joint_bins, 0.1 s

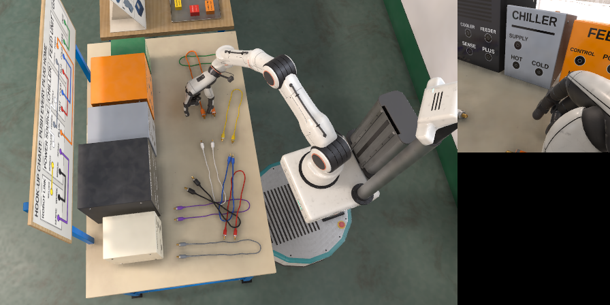R joints 73 62 73 -95 -83 107, 436 -491 33, 21 47 -86, 98 -8 20, 56, tips 22 13 177, 22 119 178, 9 62 106, -14 57 94, -30 55 85. Torso joints 584. Base. Camera 632 372 1683, -15 -35 -93, -94 33 3

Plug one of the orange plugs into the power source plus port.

130 127 131 127 127 126 105 128 128 128 128 128 128 128 128 128 128 128 128 128 128 128 128 128 128 128
